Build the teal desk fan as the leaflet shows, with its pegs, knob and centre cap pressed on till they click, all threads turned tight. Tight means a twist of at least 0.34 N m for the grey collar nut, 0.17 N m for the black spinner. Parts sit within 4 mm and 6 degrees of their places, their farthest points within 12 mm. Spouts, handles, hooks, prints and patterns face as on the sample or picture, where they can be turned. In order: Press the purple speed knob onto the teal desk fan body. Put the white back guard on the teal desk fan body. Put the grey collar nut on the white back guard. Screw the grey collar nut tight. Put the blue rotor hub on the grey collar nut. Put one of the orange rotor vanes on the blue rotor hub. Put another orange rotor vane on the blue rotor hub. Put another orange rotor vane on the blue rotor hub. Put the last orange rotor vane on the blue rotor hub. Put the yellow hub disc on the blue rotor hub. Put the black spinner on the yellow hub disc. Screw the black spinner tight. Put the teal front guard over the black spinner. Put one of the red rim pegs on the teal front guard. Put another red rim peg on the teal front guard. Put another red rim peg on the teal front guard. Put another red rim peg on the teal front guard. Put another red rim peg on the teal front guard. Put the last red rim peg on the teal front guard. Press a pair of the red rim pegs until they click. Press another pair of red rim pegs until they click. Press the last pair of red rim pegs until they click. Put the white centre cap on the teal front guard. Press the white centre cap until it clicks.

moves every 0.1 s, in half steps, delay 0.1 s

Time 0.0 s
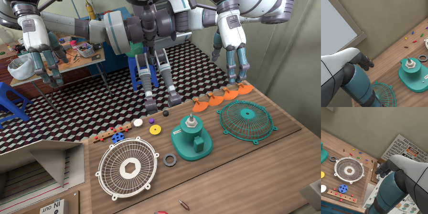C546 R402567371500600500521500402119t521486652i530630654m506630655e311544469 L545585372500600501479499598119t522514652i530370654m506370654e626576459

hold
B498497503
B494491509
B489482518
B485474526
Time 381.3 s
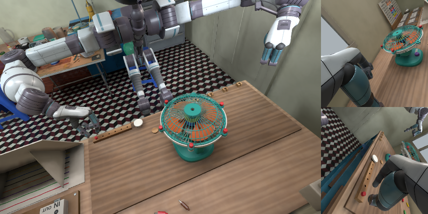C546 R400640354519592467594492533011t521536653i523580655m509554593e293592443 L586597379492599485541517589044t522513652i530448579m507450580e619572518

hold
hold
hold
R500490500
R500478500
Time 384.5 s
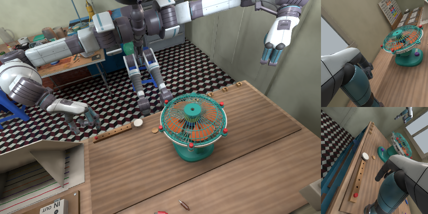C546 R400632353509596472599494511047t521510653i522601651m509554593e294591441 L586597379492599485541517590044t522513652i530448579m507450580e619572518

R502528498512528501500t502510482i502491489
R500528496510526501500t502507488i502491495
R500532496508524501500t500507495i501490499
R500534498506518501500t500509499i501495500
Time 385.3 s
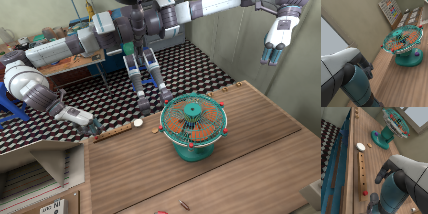C546 R400644352501598483598496482014t524533634i526582635m509554593e294592441 L586597379492599485541517590044t522513652i530448579m507450580e619572518

Rt500501500
hold
Rt500501499i500497499m500500499
Rt500501500i500500499m499500500
Rt500501500i500501500
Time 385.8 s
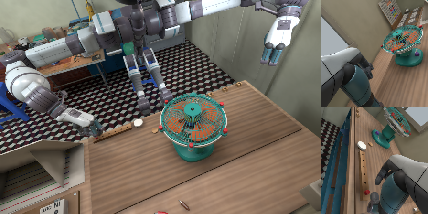C546 R400646352501598483598496482011t524535633i526579635m509554592e294592441 L586597379492599485541517590044t522513652i530448579m507450580e619572518

R500508500t500502500m500500501
R500518500i500501501
R500528502t500501500
R500530502
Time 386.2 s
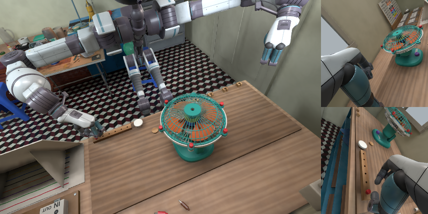C546 R400648352501598483598496482010t524537633i526580635m509554593e294592441 L586597379492599485541517590044t522513652i530448579m507450580e619572518

R500528500
R500526500
R500520500
hold
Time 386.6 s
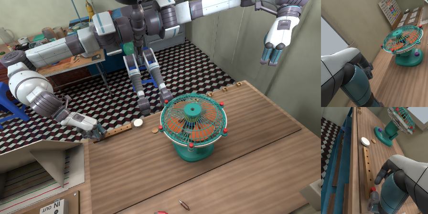C546 R400653352501598483598496482010t524537633i526580636m509554593e294593441 L586597379492599485541517590044t522513652i530448579m507450580e619572518

hold
hold
Rt500501500i500497500
Rt500504500i500495500
Ri500495500
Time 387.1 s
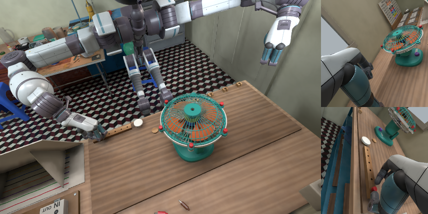C546 R400654352501598483598496482009t524537633i526579636m509554593e294593441 L586597379492599485541517590044t522513652i530448579m507450580e619572518

Rt500504500i501495500
Ri501495500
Rt500502500i501495500
Rt500503500i501495500
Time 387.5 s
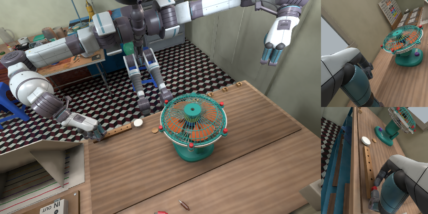C546 R400654352501598483598496482002t524541633i527573636m509554593e294593441 L586597379492599485541517590044t522513652i530448579m507450580e619572518

Rt500499499i500499499
Rt500502498i500497498m500500499
Rt501506497i501495496m500499496
R500498500t501508496i501493496
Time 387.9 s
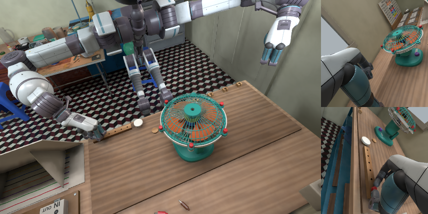C546 R400654352501598483598496482001t524541633i527570635m509554593e294593441 L586597379492599485541517590044t522513652i530448579m507450580e619572518

R500492500t501507497m500500496
R500484500t501508497i501493497m500500496
R500478500m500500496
R500474500m500500496
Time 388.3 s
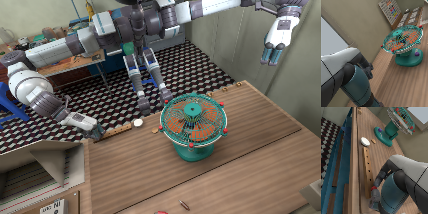C546 R400652352501598482598496482000t524543632i527570635m509554587e294593441 L586597379492599485541517590044t522513652i530448579m507450580e619572518

R500472500m500500496
R500472500
Ri501492497m500500496
R500494500
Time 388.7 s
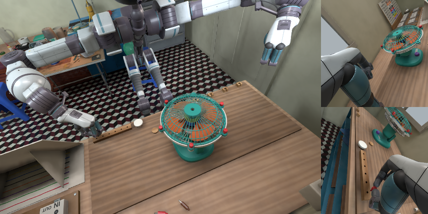C546 R400647352501598482598496482000t524543633i527570635m509554583e294592441 L586597379492599485541517590044t522513652i530448579m507450580e619572518

hold
Rm500501498
hold
R512496503
R527486507502500500500
